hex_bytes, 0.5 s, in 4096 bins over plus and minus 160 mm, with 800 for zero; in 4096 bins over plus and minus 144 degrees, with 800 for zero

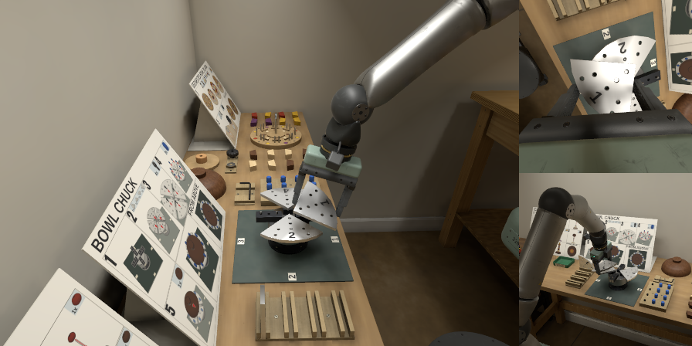R 116 413 580, -23 97 -2, -95 -22 21, 86. Base. Camera 556, -1 50 87, 100 2 0

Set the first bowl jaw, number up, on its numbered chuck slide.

5CD7CB90686389094058F800800800
